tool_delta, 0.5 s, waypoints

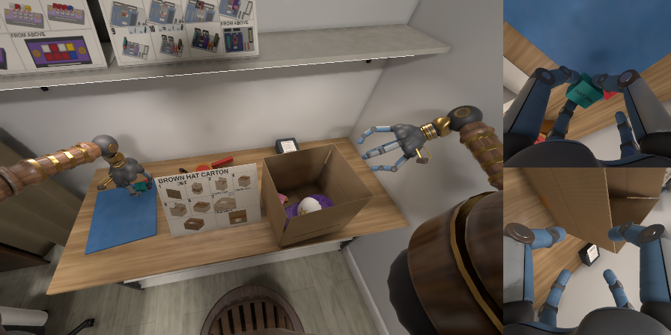R 478 589 537, -70 71 10, -39 -50 78, 99, tips 0 -60 179, 59 0 179, 0 59 179, -60 0 179. L -549 800 516, -1 100 0, -95 -1 -31, 44, tips 0 25 179, 32 1 180, -2 -38 182, -100 0 180. Base. Camera 907, 0 78 62, 100 0 0

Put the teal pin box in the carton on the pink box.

R501500500500500500501t500500500i500500500m500500500r500500500 L568495372500498465485t500498499i498499498m502508497r521500499 B500500500
